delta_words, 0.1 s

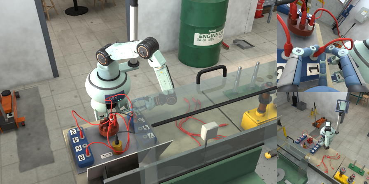R -72 1168 1378, -96 26 -4, -4 0 100, 11, tips 0 -19 146, 9 6 144, -9 5 143. Base. Camera 1280, -2 60 80, 100 3 0

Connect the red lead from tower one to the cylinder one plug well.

R left 1 down 3 near 1 tipaway 0 close 11t500518491i497488496m498492499
